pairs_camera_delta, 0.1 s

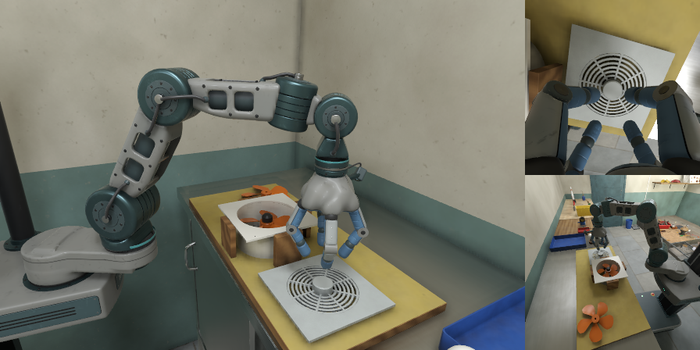R 122 145 625, 0 94 34, -8 34 -94, 53, tips 0 -36 157, 36 0 157, 0 36 157, -36 0 157. Base. Camera 473, 1 -94 -34

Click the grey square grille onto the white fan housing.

position x=+1 y=+9 z=+4 grip=+1 thumb thumb_x=+0 thumb_y=-1 thumb_z=+0 index index_x=+0 index_y=+0 index_z=+0 middle middle_x=+0 middle_y=+0 middle_z=+0 ring ring_x=+0 ring_y=+0 ring_z=+0 | base forward=+0 left=+0 turn_left=+0.0
